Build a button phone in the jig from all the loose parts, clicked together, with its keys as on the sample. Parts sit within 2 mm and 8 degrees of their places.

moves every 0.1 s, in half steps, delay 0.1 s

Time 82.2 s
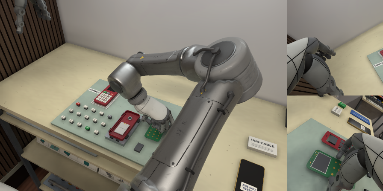C540 R517649388504599515591502458031t514518623i516583624m507547580r489544571e543561341 L414577431500600500472500404104t509510633i525388635m507387635r489387631e336580391

R500502498
hold
hold
R501502496
R501504496t500502499
R502504498t500502500i500498500
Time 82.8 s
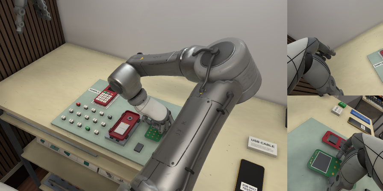C540 R517650388504599515591502458031t514518623i516583624m507547580r489544571e543561342 L414577431500600500472500404104t509510633i525388635m507387635r489387631e336580391

R502504500t501506500i501494499m500500498r500500498
Rt500505500m500500497r500500497
Rt500506500m500500496r500500497
Rt500505499m500500497r500500497
Rt500505499m500500498r500501498
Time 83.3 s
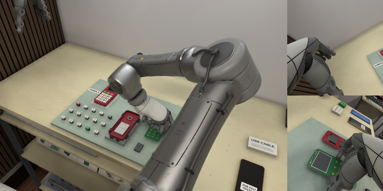C540 R517650388504599515590502458030t514519622i516582623m507547577r489544568e543561342 L414577431500600500472500404104t509510633i525388635m507387635r489387631e336580391

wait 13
R502500498
hold
R500498498
R500498498t500506499i500495499m500500499r500500499
R500498498
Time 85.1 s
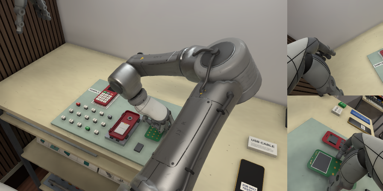C540 R517649388504599515590502458028t515520622i517580623m507547575r489545567e543561341 L414577431500600500472500404104t509510633i525388635m507387635r489387631e336580391

R500496498t500507499i501494499m500500498r500500498
Rt500508499i501493498m500500498
R500496498t500509499i501492498m500501497r500501498
R500496498t500509499i501490498r500501498
R500496498t501510498m500501498
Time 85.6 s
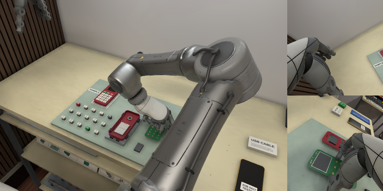C540 R517649388504599515591502458026t515521622i517580623m507548572r489545564e543561341 L414577431500600500472500404104t509510633i525388635m507387635r489387631e336579391

Rt501511498i502489497m500500498r500501498
Rt501512498i502488497m500500498
Rt500509499i501493499m500500498r500501498
Rt500506499i501495500m500500499r500500499
Rt500507499i501494500
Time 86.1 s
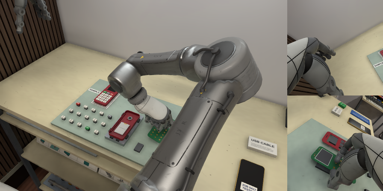C540 R517649388504599515591502458007t517534620i519567620m507548569r489547561e543561341 L414577431500600500472500404104t509510633i525388635m507387635r489387631e336579391

Rt500507499i501494499
Rt500507499i501493499
Rt500507499i501494499m500500499
Rt500506499i501495499r500500499
Rt500504500i500497500
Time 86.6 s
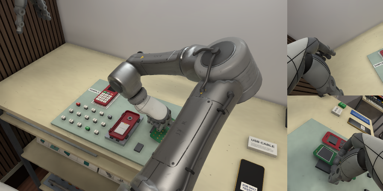C540 R517649388504599515591502458000t519543620i520558620m507548568r489546561e543561341 L414577431500600500472500404104t509510633i525388635m507387635r489387631e336580391

Rt499499501i499501502
Rt499500501m500500501r500500501
Rt500501500i500500501
hold
Rt500502499i500498500
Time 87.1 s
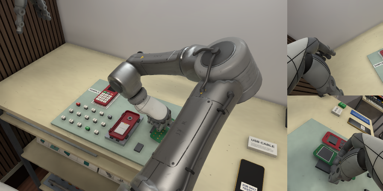C540 R517649388504599515591502458000t518543621i520558621m507548569r489546561e543561341 L414577431500600500472500404104t509510633i525388635m507387635r489387631e336580391

R500498498
R501494496t500503499
R499492494t500502500
R499492494t500501500i500500501m500500502r500499501
R501492494500502500500m500500503r500499502
R505496495498506502500r500499503
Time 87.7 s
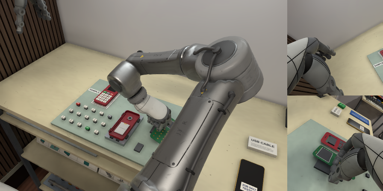C540 R517647387504599515590502457000t518543622i520557622m507548570r489546562e543560341 L414577431500600500472500404104t509510633i525388635m507387635r489387631e336580391

R510500494496508501500m500500503
R512500494496510501500
R507500495498508502500i500501501m500499502r500499502
R505502497t499500500m500499502
Rm500500503r500499502
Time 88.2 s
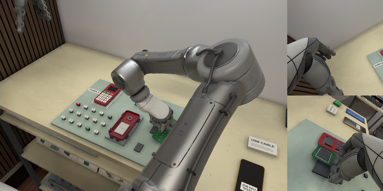C540 R519648386504599512587502451000t518543622i520558623m507547573r489544565e544561341 L414577431500600500472500404104t509510633i525388635m507387635r489387631e336580391

R500502498i499502501r500500502
R498504498m500500502r500500502
R498504498t500499500m500500502r500500502
R500502498
R502502498m500500502r500500501
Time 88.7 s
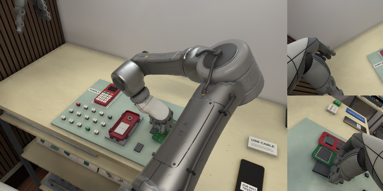C540 R519649386504599512587502451000t518542622i519559623m507547577r489544568e544562341 L414577431500600500472500404104t509510633i525388635m507387635r489387631e336580391

R500502498t500499500i500501500m500500502r500499503
R498500500m499500502
R496500501m499500502r500500502
R494500501
R492500500m500500501
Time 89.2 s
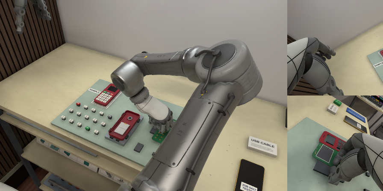C540 R518649387504599512587502451000t518541622i519561623m506547579r489543571e544562341 L414577431500600500472500404104t509510633i525388635m507387635r489387631e336579391

R493502503i499500501
R496502501
hold
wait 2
R500498500
R500494500
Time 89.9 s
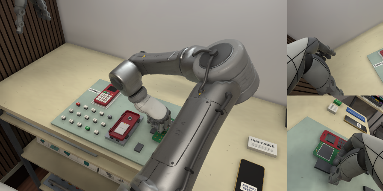C540 R517649387504599512587502451000t518541622i519560623m507547580r489544571e542562342 L414577431500600500472500404104t509510633i525388635m507387635r489387631e336580391

R500490498
R501488496t500498500i500502500
R506486493t499495500i499505499
R512484492t500499500i500501499
R516484493t500497500i500503499
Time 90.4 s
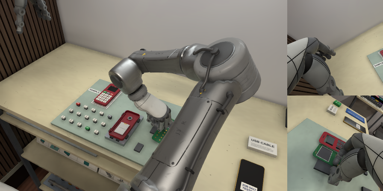C540 R517647387504599512587502451000t518539622i519563624m507547580r489544571e543561341 L414577431500600500472500404104t509510633i525388635m507387635r489387631e336580391

R516484493t500498500
R514482493t499494500i499505500
R514482493t499498500i499502500
R514484491t499496500i499504500
R514488491i500502500
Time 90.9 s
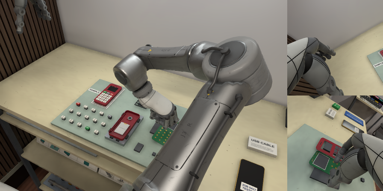C540 R521642386504599512587502451007t517534622i518568623m507547580r489544571e546559338 L414577431500600500472500404104t509510633i525388635m507387635r489387631e336580391

R514492493496500499500t499495500i499505500
R516496493494498499500t500498500i500502500
R518498492492498498500t499496500i499504500
R521496490490498498500t500498500i500501500e498498500
R523496491490496498500t499495500i499505500
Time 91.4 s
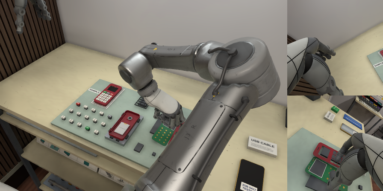C540 R526641384505600508588499452013t516530622i518572623m507547580r489544571e548558335 L414577431500600500472500404104t509510633i525388635m507387635r489387631e336580391

R525496489491496496500t500498500i500501500
R525496491491496496500t499495500i499504500
R522496493490496498500t500498500i500501500
R520496492490496498500t499495500i499505500
R518498494493498496500t499493501i499507501
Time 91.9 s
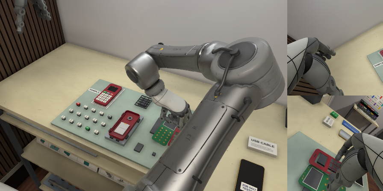C540 R532640382507600499589493456021t515524622i517577624m507547580r489544571e549557334 L414577431500600500472500404104t509510633i525388635m507387635r489387631e336580391

R509502496t498491505i499510505
R503506497t498490507i500510508
R500506498t497489510i500510510
R500508498t497489507i500510507
R498508498t498489503i500510503
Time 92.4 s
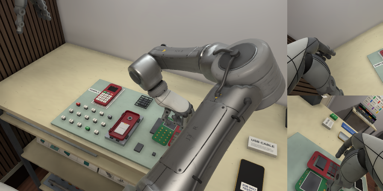C540 R534641382509599495590490457041t513511630i516591632m507547580r489544571e549558334 L414577431500600500472500404104t509510633i525388635m507387635r489387631e336580391

R498506498t498491501i500510501
Rt498491500i500510500
Rt498490500i500510499
Rt499491499i501507498
hold
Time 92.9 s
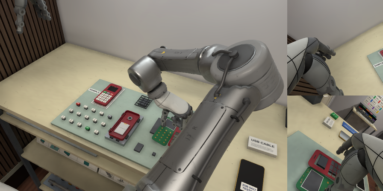C540 R534642382509599495590490457066t510495634i516608635m507547580r489544571e549559335 L414577431500600500472500404104t509510633i525388635m507387635r489387631e336580391

hold
R500502498i500503499
R500504498
R503506497
R503506497
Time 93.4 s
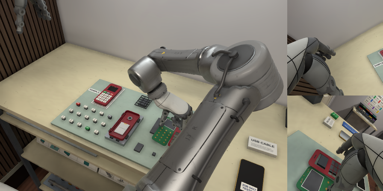C540 R534643382509599495590490457072t509490633i517609635m507547580r489544571e549559335 L414577431500600500472500404104t509510633i525388635m507387635r489387631e336580391

R501506496
R498506498
hold
R496500499
R496500499
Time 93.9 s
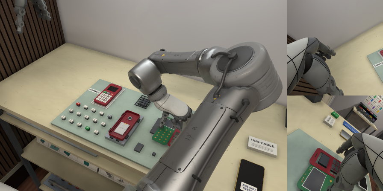C540 R534645382509599495590490457072t509490633i517609635m507547580r489544571e549560336 L414577431500600500472500404104t509510633i525388635m507387635r489387631e336580391

R494500501
R493500503
R493500503
R491498502
R492498500
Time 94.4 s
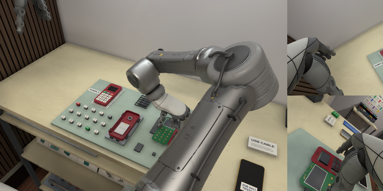C540 R533645383509600495590490457071t509490633i517609635m507547580r489544571e548560337 L414577431500600500472500404104t509510633i525388635m507387635r489387631e336580391

R492498500
R493498503
R493500503
R491500502
hold
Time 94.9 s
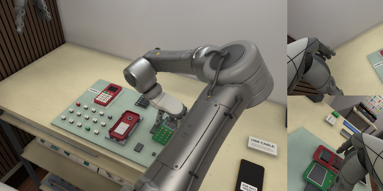C540 R530645384509599495590490457072t509490633i517609635m507547580r489544571e546561338 L414577431500600500472500404104t509510633i525388635m507387635r489387631e336580391

R498498498
hold
hold
R496486501
R491472504e479476501
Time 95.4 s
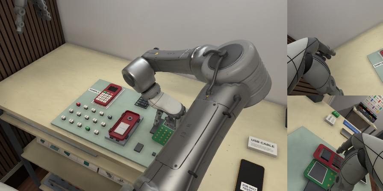C540 R529645384509599495590490457072t509490633i517609635m507547580r489544571e546561339 L414577431500600500472500404104t509510633i525388635m507387635r489387631e336580391

R489464502e472464498
R489466502
R479480510503500507500
R467494519505500513500
R453498526509500516500
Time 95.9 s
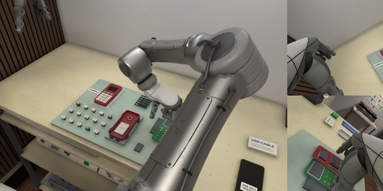C540 R525638386505600497590494457072t509490633i517609635m507547580r489544571e542555338 L414577430500600500472500404104t509510633i525388635m507387635r489387631e336580391

R442494530510500519500e484504515
R436496530512500521500
R433498532513500523500
R433500532511500523500
R438500531512500521500
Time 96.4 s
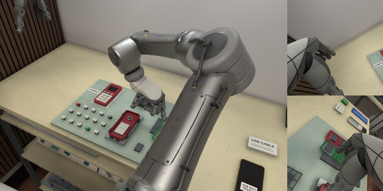C540 R507637396487599506589514457072t509490633i517609635m507547580r489544571e538556342 L414577431500600500472500404104t509510633i525388635m507387635r489387631e336580391

R445500526510498519500
R458496521509500514500
R477498511506500510500
hold
hold
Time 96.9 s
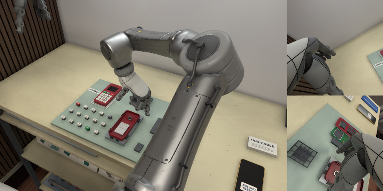C540 R496637402475596512587528459072t509490633i517609635m507547580r489544571e536559345 L414577431500600500472500404104t509510633i525388635m507387635r489387631e336580391

hold
Ri500503499
Rt501507502i501506498m500500506r500500501
Rt507546505i505525488m498511534r500499517
Rt514583492i509540475m497558555r496527551
Rt519598471i510537473m498605531r493583551
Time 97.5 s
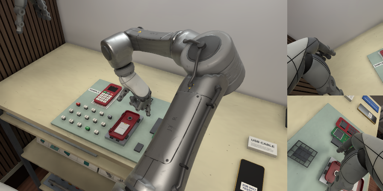C540 R496638402474596513587528459063t510502636i518616633m506547591r490543575e536559345 L414577431500600500472500404104t509510633i525388635m507387635r489387631e336580391

Rt515573463m500605494r492606519
Ri504508491r496581487
Ri502505495m501521483
Rt501504496i501505494m500506494r500510491
Rm500502498r500507493
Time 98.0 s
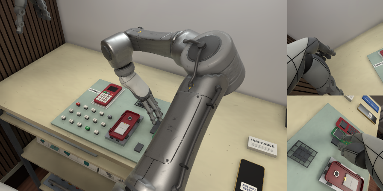C540 R496637402475596513587528459037t530603602i528650611m504663612r481649613e536559345 L414577431500600500472500404104t509510633i525388635m507387635r489387631e336580391

R503506495
R506514493
R508518494
R508520494
R505520495e499508506
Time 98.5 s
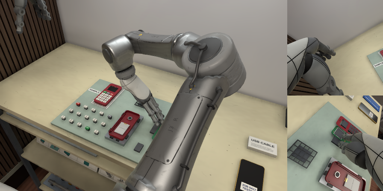C540 R497640401474596513586529459038t530605601i528652609m504666610r481656606e537561345 L414577431500600500472500404104t509510633i525388635m507387635r489387631e336580391

R503518497
R503512497
R500508498
R498504500
R494502501
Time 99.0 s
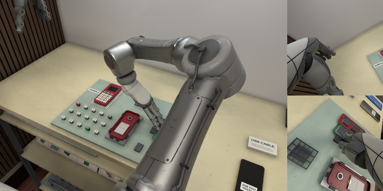C540 R497645401474596513587528459038t530605601i528652609m504666610r481656606e537562346 L414577431500600500472500404104t509510633i525388635m507387635r489387631e336580391

R494498501
R494498499
R494498499
R492498500
R491498502
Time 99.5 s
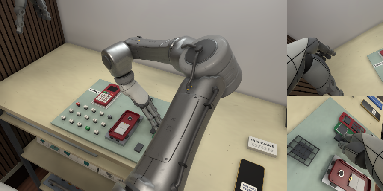C540 R496645401475596513587528459038t530605601i528652609m505666610r481656606e536562347 L414577431500600500472500404104t509510633i525388635m507387635r489387631e336580391

R494500501
R496500499
hold
hold
hold
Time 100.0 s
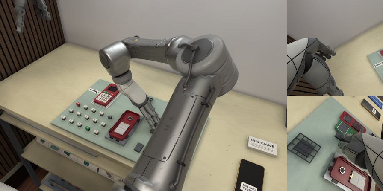C540 R494645402475596513587528459038t530605601i528652609m505666610r481656606e534563348 L414577431500600500472500404104t509510633i525388635m507387635r489387631e336580391

hold
R505498495
R510498494
R513500495
R512502494
R507502495
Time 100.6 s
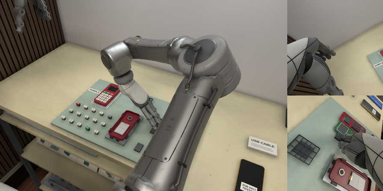C540 R496645402475596513587528459038t530605601i528652609m504666610r481656606e536563347 L414577431500600500472500404104t509510633i525388635m507387635r489387631e336580391

R503504497
R503506497
R503506497
R500504498
R498504500
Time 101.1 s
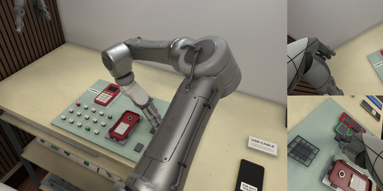C540 R496646401476596512587527459038t530605601i528652609m505666610r481656606e536563347 L414577431500600500472500404104t509510633i525388635m507387635r489387631e336580391

R498502502
R496500501
R494500501m501498502
Rm501497503
R498500500m501496505
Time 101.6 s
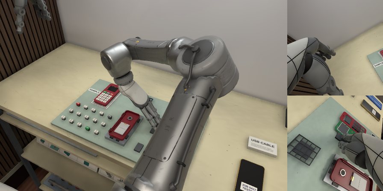C540 R495646402476596512587527458039t530605601i528652609m504668607r481656606e535563348 L414577431500600500472500404104t509510633i525388635m507387635r489387631e336580391

Rm501496505
hold
Rm501495506
Rm501494507
R498500500
R496500501m501493507
R496500501m501493508
R496502501
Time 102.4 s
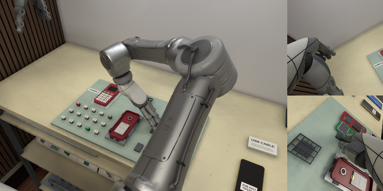C540 R495646402476596512587527458038t530605601i528652609m505667608r481656606e534563348 L414577431500600500472500404104t509510633i525388635m507387635r489387631e336580391

R498502502
Rm500493508
Rm500492509
hold
R498500498
R498498498
R498494498
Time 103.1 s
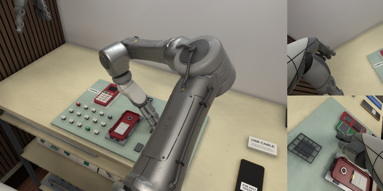C540 R494646403476596512587527458038t530605601i528652609m505666610r481656606e534564349 L414577431500600500472500404104t509510633i525388635m507387635r489387631e336580391

R498490498m500493507
R501486496m500494505
R507468495
R512454494m500503497
R512466494500492500500m500507494
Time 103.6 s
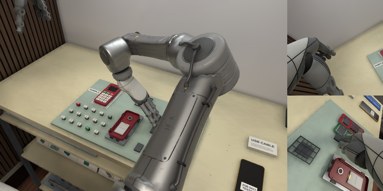C540 R495641403475596513587528459034t530605601i528652609m505657618r481656606e535562347 L414577431500600500472500404104t509510633i525388635m507387635r489387631e336580391

R510488494500486498500m500507493
R510500492501482496500
R510502490501478496500
R513502489501476496500m500501499e504490491
R515500489503474495500
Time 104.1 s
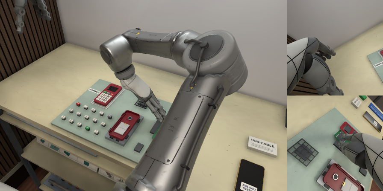C540 R497639401475597509593526473038t530605601i528652609m505665611r481656606e537559344 L414577431500600500472500404104t509510633i525388635m507387635r489387631e336580391

R517500489503474495500
R517500489501472494500
R517502488501470494500
R518500486501470494500
R518500486501468494500
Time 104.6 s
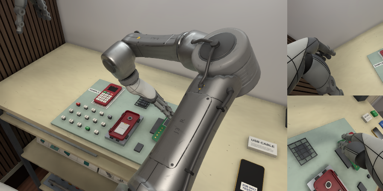C540 R502639399479598504598521500038t530605601i528652609m505666610r481656606e540556340 L414577431500600500472500404104t509510633i525388635m507387635r489387631e336580391

R520498486502466492500
R519500488504466493500
R517502488503466495500
R518502486501466494500
R518502486501468494500
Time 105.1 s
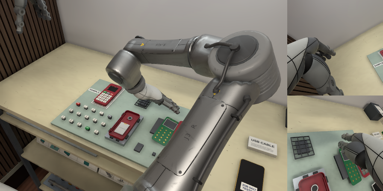C540 R507640396484599500593515532038t530605601i528652609m505666610r481656606e546554334 L414577431500600500472500404104t509510633i525388635m507387635r489387631e336580391

R517502488501468494500
R517502488501466494500
R518502486501466494500e522496474
R518500484503470495500
R518498486503470495500
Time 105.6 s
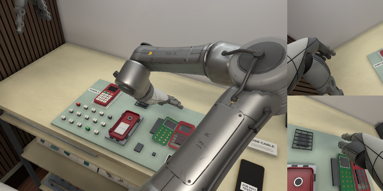C540 R511641393490599497579510561038t530605601i528652609m505666610r481656606e553553327 L414577431500600500472500404104t509510633i525388635m507387635r489387631e336580391

R518500486503470495500
R517502488501474494500
R515502489501476494500
R512500491501476496500
R512500491501478496500
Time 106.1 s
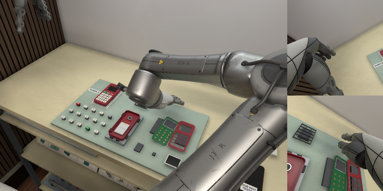C540 R516641390496600497561504579038t530605601i528652609m505666610r481656606e559554319 L414577431500600500472500404104t509510633i525388635m507387635r489387631e336580391

R510502492503480497500
R508502492502484498500
hold
R503500497500498500500
hold
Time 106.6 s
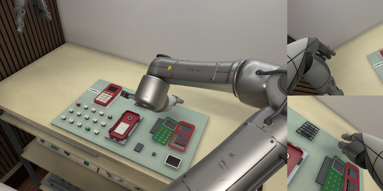C540 R518642389499600498549502587038t530605601i528652609m505666610r481656606e563555313 L414577431500600500472500404104t509510633i525388635m507387635r489387631e336580391

hold
R498498498
Rt497488512m500499501
Rt489449532i499501498m500494503r501499500
Rt482406533i497494502m501486504r504494502
Rt480378505m501481502r506492502
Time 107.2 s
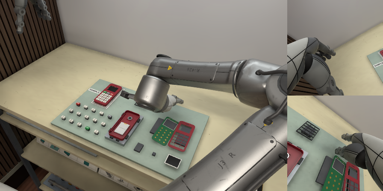C540 R518642388499600498549502587063t524576624i528651610m505661613r482655606e564555313 L414577431500600500472500404104t509510633i525388635m507387635r489387631e336580391

Rt486403484i498495500m501485498r506490501
Ri499496500m501492497
Rt498479487r501496500
Rr500499500
Rt500503502i500497503m500498502r500497502
